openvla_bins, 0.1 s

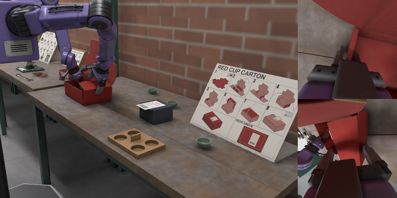R -288 -79 1533, -40 56 73, 45 81 -38, 94. L -408 -67 1757, 24 77 59, 63 33 -70, 26. Base. Camera 509, 2 -95 -31

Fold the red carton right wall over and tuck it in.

128 131 127 127 128 127 255 128 128 128 128 128 128 70 128 128 128
